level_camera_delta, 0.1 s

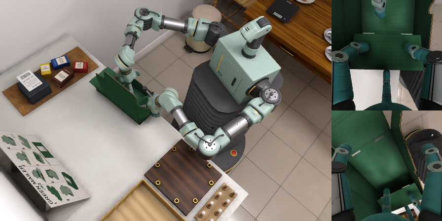R -37 1409 948, 8 99 12, 99 -6 -16, 142, tips 0 -82 147, 71 41 147, -71 41 147. L 68 1424 825, -35 89 29, 20 -23 95, 80, tips 0 48 147, 42 -24 146, -41 -24 147. Base. Camera 1489, 10 86 49, 99 -11 0

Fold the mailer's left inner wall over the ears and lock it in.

R508548484508500495500t500501501i500499500m500500500 L500501500500500500499t500500500i498500500m501499500 B500500500
